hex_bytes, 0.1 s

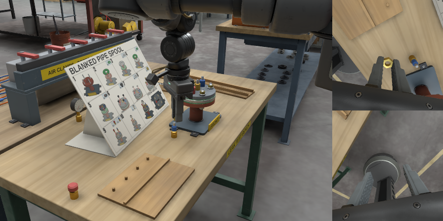R 552 223 1174, 0 100 0, 94 0 35, 57. L 33 416 849, 0 100 0, -35 0 94, 16. Base. Camera 541, 0 42 91, 100 0 0

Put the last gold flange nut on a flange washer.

8008008008008008007A774C8DD79B8008016A2E29800800800
